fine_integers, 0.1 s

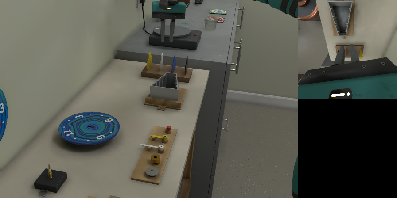R 665 -5 193, 0 1 -100, 69 72 0, 18. Camera -171 854 568, 65 -61 -46, -67 -74 3
66476,-455,19284,-11746,-29067,-45,1763

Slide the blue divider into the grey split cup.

69599,-6279,16954,-13515,-28331,69,1763
